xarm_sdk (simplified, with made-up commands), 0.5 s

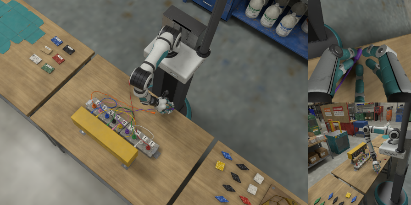R 201 173 36, -48 50 -72, 84 50 -21, 28, tips 0 -22 146, 21 -7 146, 12 18 146, -13 18 146, -21 -7 146. Base. Camera 1022 525 1965, -37 -22 -90, -61 79 6
arm.set_servo_cartesian([200.8, 172.8, 35.8, -163.4, -41.3, 109.7])
arm.set_gripper_position(149)
arm.move_thumb(0.0, -21.7, 146.5)
arm.move_index(21.2, -6.8, 146.2)
arm.move_middle(12.4, 17.8, 146.3)
arm.move_ring(-13.1, 17.9, 146.2)
arm.move_little(-21.1, -6.9, 146.4)
base.move(0.0, 0.0, 0.0)

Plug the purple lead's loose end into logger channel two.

arm.set_servo_cartesian([198.6, 175.5, 22.4, -163.8, -41.6, 109.7])
arm.set_gripper_position(144)
arm.move_thumb(0.0, -20.3, 146.5)
arm.move_index(19.6, -6.3, 146.2)
arm.move_middle(12.0, 16.4, 146.4)
arm.move_ring(-12.3, 16.9, 146.1)
arm.move_little(-19.8, -6.5, 146.2)
base.move(0.1, -0.1, 0.0)
